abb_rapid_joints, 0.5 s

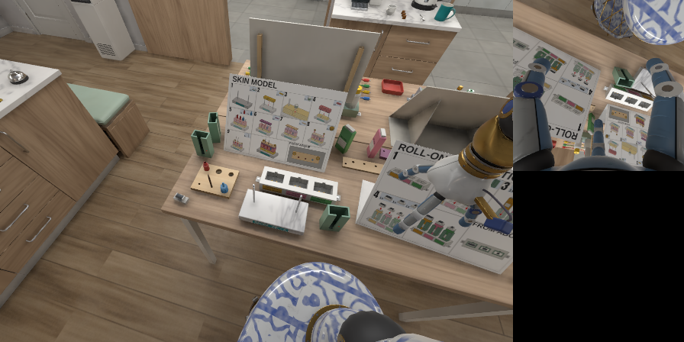R joints -24 -11 -30 119 -6 71 -93, 353 -54 291, 0 0 -100, 0 100 0, 142, tips 0 -82 147, 71 41 147, -71 41 147. Torso joints 577. Base. Camera 7 181 732, 53 24 -81, 41 -91 0
MoveAbsJ [-23.8,-11.3,-29.8,119.0,-5.9,71.0,-93.5], vmax, fine, tool0;
g_MoveTo 142.1;
Set_thumb [0.0,-81.8,146.7];
Set_index [70.7,40.8,146.7];
Set_middle [-70.7,40.8,146.7];
Set_torso [577.3];
Set_base [0.0,0.0,0.0];

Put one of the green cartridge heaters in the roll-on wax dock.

MoveAbsJ [-23.8,-11.4,-29.8,119.0,-5.9,71.0,-93.6], vmax, fine, tool0;
Set_base [25.6,130.7,3.5];
